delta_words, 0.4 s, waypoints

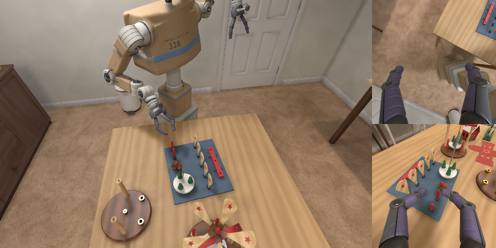R -111 735 677, 51 57 -64, -78 0 -63, 30, tips 0 -24 147, 0 23 147. L 306 461 1205, 18 94 -30, -81 -3 -59, 126, tips 0 75 146, 0 -74 147. Base. Camera 920, -2 71 70, 100 3 0

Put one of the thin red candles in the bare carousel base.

R left 1 tipaway 0 close 1t500499500i500500500 L left 1 tipaway 0 B541515487
